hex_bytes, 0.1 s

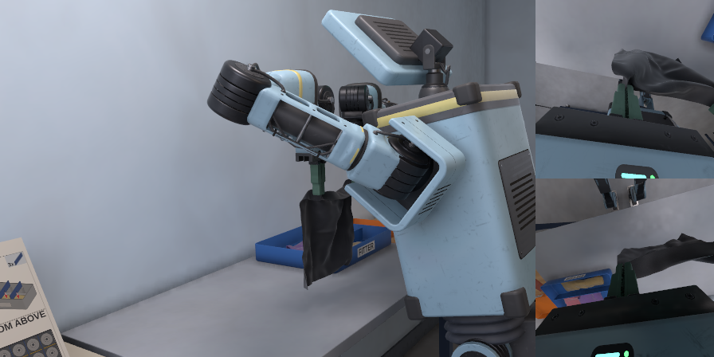R 222 221 1481, 0 100 0, -60 0 -80, 2. L 110 220 1336, 1 100 1, 61 -1 79, 2. Base. Camera 534, -1 14 99, 100 5 0

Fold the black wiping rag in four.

80180183C800800800FFF8017FF83C800800800FFF800800800
